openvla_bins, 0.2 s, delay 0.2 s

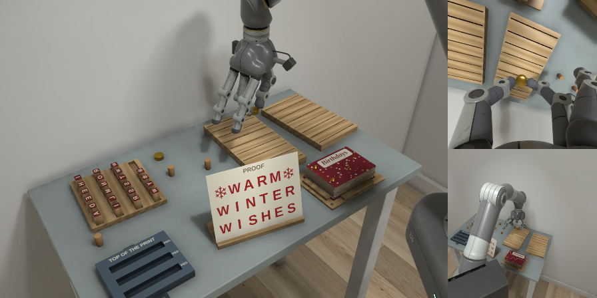R 74 -110 1074, 1 80 60, -65 47 -60, 21, tips 0 -25 175, 30 106 170, 0 19 177, -30 105 171. Base. Camera 692, -2 -80 -60

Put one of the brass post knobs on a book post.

155 145 105 128 151 145 10 128 128 128 128 128 128 128 128 128 128 128 128 128 128 128
